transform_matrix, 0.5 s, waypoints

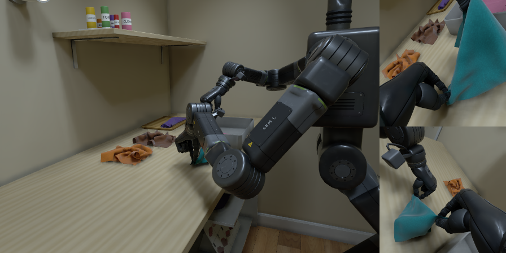R 421 -117 952, -2 11 -99, 76 65 6, 0, tips 15 38 125, 17 52 126, 7 45 63, -10 43 56, -22 42 51. L 452 7 828, -8 -11 -99, -81 58 1, 0, tips 16 -37 124, 17 -51 125, 6 -45 63, -10 -42 57, -22 -42 51. Base. Camera 84 926 1191, 37 -90 -24, -93 -38 -2
right matrix: -0.651 0.759 -0.024 0.421 0.753 0.648 0.114 -0.117 0.102 0.057 -0.993 0.952; gripper: 0.000; thumb: 0.015 0.038 0.125; index: 0.017 0.052 0.126; middle: 0.007 0.045 0.063; ring: -0.010 0.043 0.056; little: -0.022 0.042 0.051
left matrix: -0.578 -0.812 -0.084 0.452 -0.805 0.584 -0.106 0.007 0.136 0.006 -0.991 0.828; gripper: 0.000; thumb: 0.016 -0.037 0.124; index: 0.017 -0.051 0.125; middle: 0.006 -0.045 0.063; ring: -0.010 -0.042 0.057; little: -0.022 -0.042 0.051
base: 0.000 0.000 0.000

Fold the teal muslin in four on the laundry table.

right matrix: -0.569 0.822 -0.015 0.423 0.816 0.566 0.118 -0.117 0.106 0.055 -0.993 0.968; thumb: 0.019 0.071 0.111; index: 0.023 0.020 0.109; middle: 0.007 0.044 0.063; little: -0.021 0.041 0.052
left matrix: -0.537 -0.840 -0.080 0.459 -0.833 0.543 -0.109 0.026 0.135 0.008 -0.991 0.879; thumb: 0.019 -0.064 0.112; index: 0.023 -0.024 0.110; ring: -0.010 -0.043 0.056; little: -0.021 -0.042 0.051
